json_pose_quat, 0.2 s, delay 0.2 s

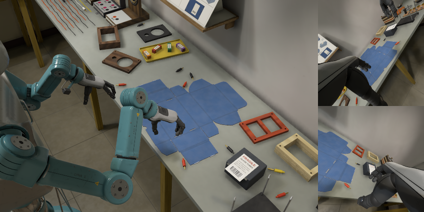R 543 -235 1038, 2 -1 -100, 89 -46 2, 61, tips 19 9 125, 21 84 125, 4 84 126. L 424 89 1002, 6 0 -100, -95 29 -6, 96, tips 15 12 123, 21 -106 124, 4 -106 125. Base. Camera 96 -887 1969, 38 59 -71, 84 -54 -1
{"right": {"position": [0.543, -0.235, 1.038], "rotation": [0.009, 0.855, 0.518, 0.005], "gripper": 0.061, "thumb": [0.019, 0.009, 0.125], "index": [0.021, 0.084, 0.125], "middle": [0.004, 0.084, 0.126]}, "left": {"position": [0.424, 0.089, 1.002], "rotation": [0.026, -0.595, 0.803, -0.017], "gripper": 0.096, "thumb": [0.015, 0.012, 0.123], "index": [0.021, -0.106, 0.124], "middle": [0.004, -0.106, 0.125]}, "base": [0.000, 0.000, 0.000]}

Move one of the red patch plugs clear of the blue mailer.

{"right": {"thumb": [0.018, 0.009, 0.125], "middle": [0.004, 0.084, 0.125]}, "left": {"position": [0.459, 0.038, 0.987], "rotation": [-0.008, -0.474, 0.880, -0.002]}}
